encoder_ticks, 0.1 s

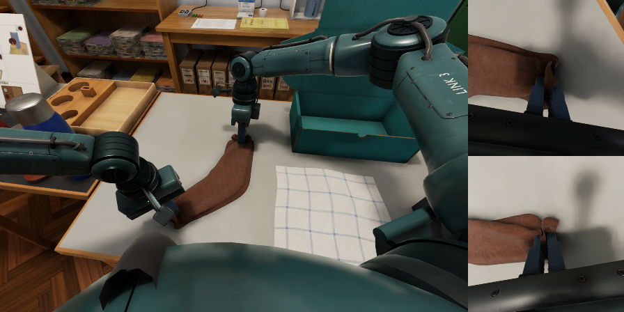R joints 95 33 -115 74 110 -75 -23, 521 -205 16, -15 9 -98, 84 -51 -17, 7. L joints 102 24 -119 118 87 -55 100, 354 35 16, 3 -16 -99, -13 98 -17, 8. Torso joints 345. Base. Head -20 49. Camera 101 -27 451, 62 -23 -75, -34 -94 0
3133,2427,744,2895,3303,1199,1782,7,3212,2321,697,3390,3040,1428,3184,8,345,0,0,2048,1819,2602

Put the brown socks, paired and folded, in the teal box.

3142,2431,738,2917,3288,1206,1802,4,3218,2307,700,3382,3059,1408,3183,6,345,0,0,2048,1820,2602
